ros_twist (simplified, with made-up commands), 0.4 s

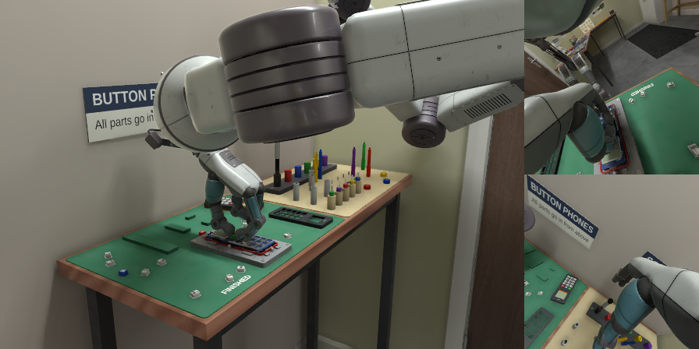R 711 -82 1058, 0 0 -100, 100 0 0, 119, tips 21 -14 152, 30 130 154, 6 130 155. L 670 259 829, 0 0 -100, 100 3 0, 0, tips 24 -46 133, 28 -70 136, 9 -55 79. Camera 254 901 1146, 47 -84 -25, -87 -49 -1

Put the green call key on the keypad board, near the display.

right_twist: {linear: {x: 0.000, y: 0.000, z: 0.000}, angular: {x: 0.00, y: 0.00, z: 0.00}}
right_gripper: {position: 0.119}
right_thumb: {thumb_x: 0.000, thumb_y: 0.000, thumb_z: 0.000}
right_index: {index_x: 0.000, index_y: 0.000, index_z: 0.000}
right_middle: {middle_x: 0.000, middle_y: 0.000, middle_z: 0.000}
left_twist: {linear: {x: 0.002, y: 0.000, z: -0.010}, angular: {x: 0.00, y: 0.00, z: 0.00}}
left_gripper: {position: 0.001}
left_thumb: {thumb_x: 0.000, thumb_y: 0.000, thumb_z: 0.000}
left_index: {index_x: 0.000, index_y: 0.000, index_z: 0.000}
left_middle: {middle_x: 0.000, middle_y: 0.000, middle_z: 0.000}
